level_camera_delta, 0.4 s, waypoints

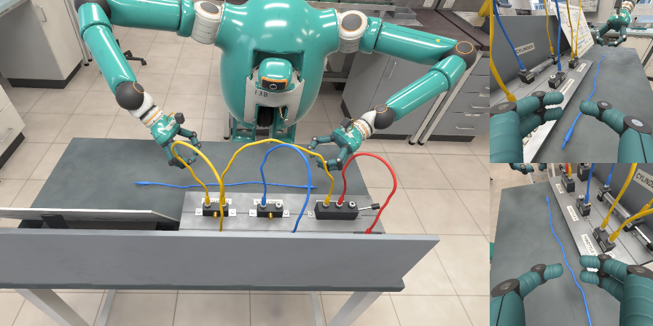R -112 589 593, 68 70 -22, -28 -3 -96, 21, tips 0 -19 130, 12 19 130, -12 18 131. L 227 585 598, -82 39 -41, -42 6 90, 21, tips 0 20 130, 12 -18 130, -12 -18 131. Base. Camera 704, 3 71 70, 100 -5 0

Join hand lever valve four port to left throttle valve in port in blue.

R442516503508477533500t500499500i500500500m500500500 L508519500515531462501i500500501m500500500 B500500500
